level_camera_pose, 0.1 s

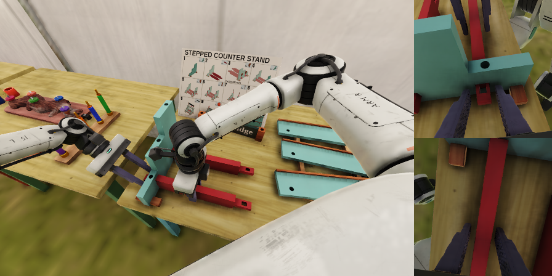R -39 485 200, 1 100 -1, 26 1 96, 41. L -209 486 248, 66 73 -18, -26 0 -97, 42. Base. Head -23 48. Camera 520, 0 74 67, 100 0 0
R490621300501600499526501596041 L448621312566573482474500403042 B500500500 E500500

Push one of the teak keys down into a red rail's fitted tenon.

R490614300501600499526501596041 L443617313567573484476501403042
